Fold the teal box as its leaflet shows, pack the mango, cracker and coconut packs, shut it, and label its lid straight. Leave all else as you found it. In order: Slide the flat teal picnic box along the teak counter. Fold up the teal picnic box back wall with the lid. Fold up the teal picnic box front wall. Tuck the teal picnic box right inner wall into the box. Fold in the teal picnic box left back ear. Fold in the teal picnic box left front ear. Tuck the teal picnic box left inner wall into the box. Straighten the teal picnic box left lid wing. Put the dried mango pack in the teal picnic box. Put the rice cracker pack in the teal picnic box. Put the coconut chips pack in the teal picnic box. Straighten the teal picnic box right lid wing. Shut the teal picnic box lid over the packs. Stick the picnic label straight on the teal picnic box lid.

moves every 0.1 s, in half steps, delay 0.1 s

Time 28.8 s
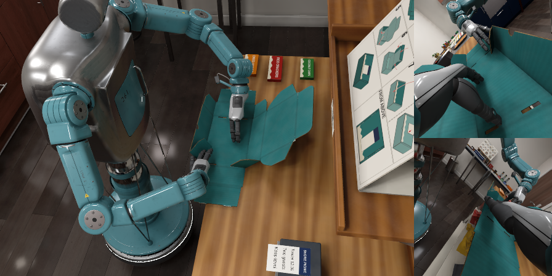C550 R469781439504598517522482596030t556604574i526644597m504653602e397746391 L501777491501600498513502599094t515508624i521400625m504398625e472720577

Lt498495500
Lm500509501
R501502496 L500518508506500501500t498496501i500497500m501506502
R499498479502504500500i502500500 L498494508506492501500t498500501i500494499m501502502
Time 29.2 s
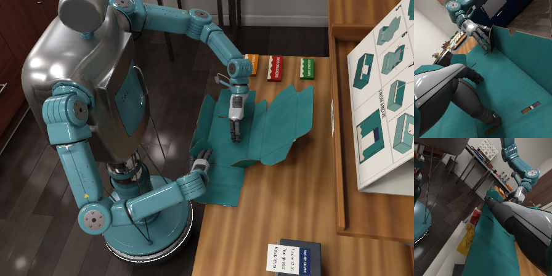C550 R468781439504598517522482596030t556604574i526643597m504653602e397746391 L501777491501600498513502599094t515508623i521400625m504398625e472720577

R493492461504508499500 L498466508506484501500t498501500m501501502
R490490452505510497500 L500448502502476500500t501504499
R488490451507510498500 L498448500500468500500t502504499m500496499
R486494451509510498500i499500500 L496458499500464500500m499495498
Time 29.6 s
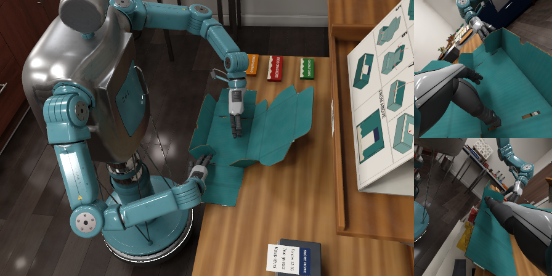C550 R467779431506598520528479594030t556604574i528643597m504653602e392744388 L500769492500600500499500600096t513509623i521394624m505398627e473717580

R484496450511510497500 L492464498500466500500
R481494454512508495500 L483472494502466500500t501501500e501484511
R479492460514508495500 L477480494501464502500e503488505
R479492468514508495500 L471486493501464502500
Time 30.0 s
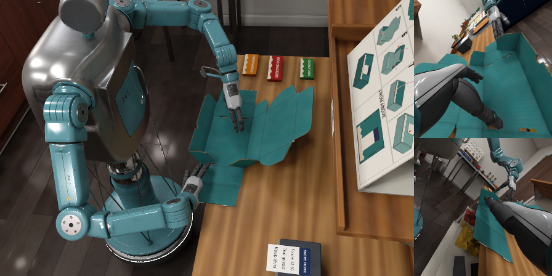C550 R464777421511595528533470589030t556604574i527643597m504653602e384741385 L498762491501600500473500596096t515512623i521394624m504394625e473713583

R480490472512508493500 L467490492501466502500
R481488477512508493500 L466492489500466502500
R479488478514508493500 L466492489500464500500
R479488478514508493500 L465492491502464500500
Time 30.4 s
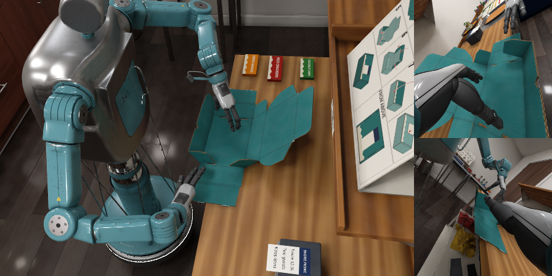C550 R459775415517591537537459584030t556604574i527643597m504653602e376740384 L491760489499600501449499586096t515512623i521394624m504394625e473714583

R481488479514508493500 L466490489501466502500
R481488479514508493500 L466492489501466502500
R479488476514508495500 L466492489502466500500
R479488476514508495500 L465490491502464500500
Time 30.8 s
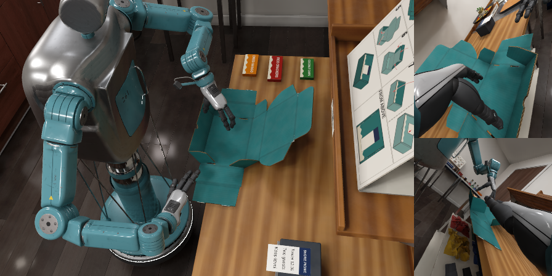C550 R455772411525586545539449576030t556604574i527643597m504653602e370741386 L483758487498600501428498570096t515512623i521394624m504394625e473718577

R481488479512508493500 L465490491501464502500
R481488479512508493500 L465492491500466502500
R481488479514508493500 L467492492500468500500
R484492483512506495500 L475494492502474500500e503504457
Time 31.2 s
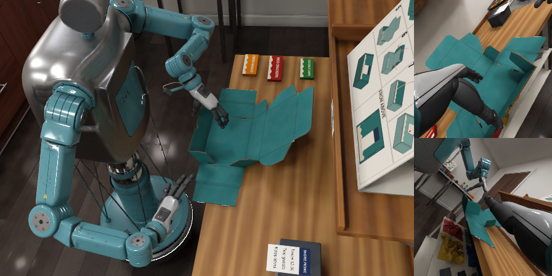C550 R451769406532580551541440568030t556604574i527643597m504653602e364741388 L476755485497600501413497549096t515512623i521394624m504394625e474721568

R490496491507504498500 L485496494502482500500
R497498495 L492498498
hold
R500500500
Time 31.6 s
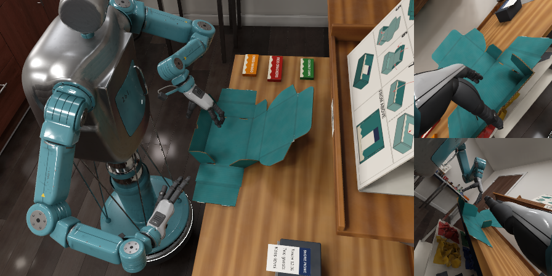C550 R449767404535576554542436564030t556604574i527643597m504653602e362742390 L473755484497600501408497539096t515512623i521394624m504394625e474722561

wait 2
Rt510492504i499495505m500498502
Rt523468521i497484516m500488511
Rt514438538i495474521m500471519
Rt480414546i496473519m500464519
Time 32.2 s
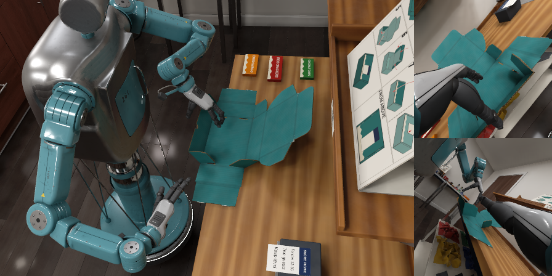C550 R449767404535577554542436564038t572587585i525634607m504646609e362742390 L473755484497600501408497539096t515512623i521394624m504394625e474722561

Rt442413531i497480512m500467512
Rt449442513i499486507m500480505
Rt465469499
Rt486488497
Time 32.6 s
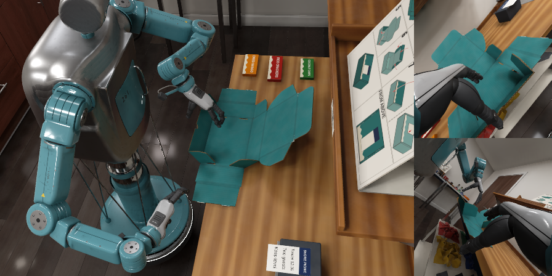C550 R449767404535577554542436564096t525495625i521608623m504608625e362742390 L473755484497600501408497539096t515512623i521394624m504394625e474722561

R500506500t493502500i500496501m500496500 L500504500
R498536500505500495500t497511501i500492501m500491500 L496524501
R497570497510500492500t499515501i500488501m500488500 L493546502
R496586499515500491500t499511500i500487500m500488500 L491558502
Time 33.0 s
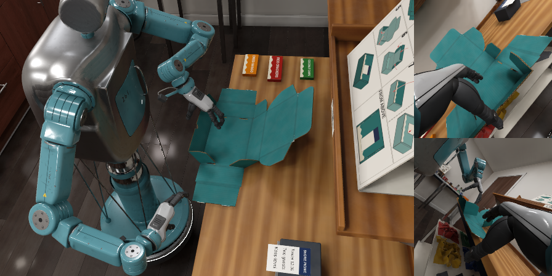C550 R449771404536575555541434563093t516494625i521602625m504603625e363743391 L472757484497600501408497539096t515512623i521394624m504394625e473723562

R496586499515500491500t500509500i500488500m500488500 L491558502
R497582503512502493500t500509500i500489500m500488500 L491558502
R504574509510502492500t500505500i500495500m500494500 L493554502
R517550529507502496500t500504500i500496500m500495500 L495542503e492512508
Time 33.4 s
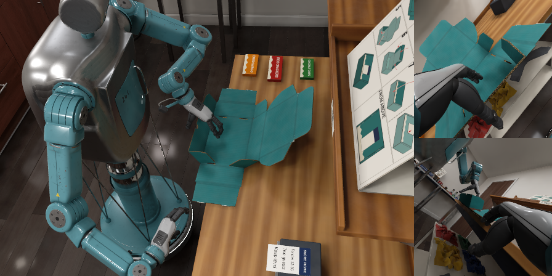C550 R449790405541565563536424555061t515509625i521584625m504586625e371750397 L471771485497600501408497539096t515512623i521394624m504394625e470729564

R529524547503504497500t500501500m500499500 L498528501500502500500
R534512552500504498500t500511499i500492499m500496499 L500518502500504500500
R534506552502504500500t500499500i500499500m500499500 L500514502501506502500
R528486542500502502500t500508499i500494500m500495500 L503510503501510502500
